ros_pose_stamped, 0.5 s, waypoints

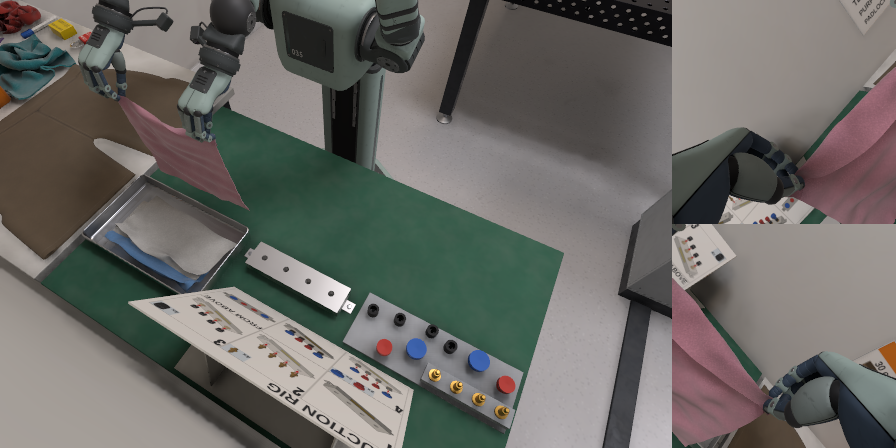R 559 -159 288, 19 1 -98, 98 2 19, 0, tips 14 30 105, 18 44 104, 4 41 101, -10 40 98. L 558 56 289, 20 0 -98, -98 -2 -20, 0, tips 14 -30 105, 17 -43 103, 4 -41 100, -9 -38 96. Base. Camera 869 518 802, -45 -27 -85, -51 86 -1
right_pose: {position: {x: 0.5586, y: -0.1589, z: 0.2875}, orientation: {x: 0.697, y: 0.711, z: 0.068, w: 0.065}}
right_gripper: {position: 0.0000}
right_thumb: {thumb_x: 0.0142, thumb_y: 0.0304, thumb_z: 0.1051}
right_index: {index_x: 0.0177, index_y: 0.0435, index_z: 0.1040}
right_middle: {middle_x: 0.0038, middle_y: 0.0414, middle_z: 0.1014}
right_ring: {ring_x: -0.0095, ring_y: 0.0403, ring_z: 0.0981}
left_pose: {position: {x: 0.5578, y: 0.0563, z: 0.2893}, orientation: {x: -0.710, y: 0.697, z: -0.070, w: 0.072}}
left_gripper: {position: 0.0000}
left_thumb: {thumb_x: 0.0137, thumb_y: -0.0302, thumb_z: 0.1050}
left_index: {index_x: 0.0168, index_y: -0.0428, index_z: 0.1029}
left_middle: {middle_x: 0.0043, middle_y: -0.0408, middle_z: 0.1002}
left_ring: {ring_x: -0.0092, ring_y: -0.0383, ring_z: 0.0961}
base: {forward: 0.0000, left: 0.0000, turn_left: 0.000}

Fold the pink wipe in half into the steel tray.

right_pose: {position: {x: 0.5925, y: -0.1579, z: 0.2740}, orientation: {x: 0.697, y: 0.710, z: 0.069, w: 0.066}}
right_gripper: {position: 0.0001}
right_thumb: {thumb_x: 0.0150, thumb_y: 0.0341, thumb_z: 0.1044}
right_index: {index_x: 0.0173, index_y: 0.0394, index_z: 0.1023}
right_middle: {middle_x: 0.0039, middle_y: 0.0402, middle_z: 0.1007}
right_ring: {ring_x: -0.0102, ring_y: 0.0402, ring_z: 0.0976}
left_pose: {position: {x: 0.5919, y: 0.0568, z: 0.2760}, orientation: {x: -0.710, y: 0.697, z: -0.072, w: 0.073}}
left_thumb: {thumb_x: 0.0143, thumb_y: -0.0360, thumb_z: 0.1035}
left_index: {index_x: 0.0167, index_y: -0.0384, index_z: 0.1008}
left_middle: {middle_x: 0.0043, middle_y: -0.0387, middle_z: 0.0988}
left_ring: {ring_x: -0.0089, ring_y: -0.0381, ring_z: 0.0962}
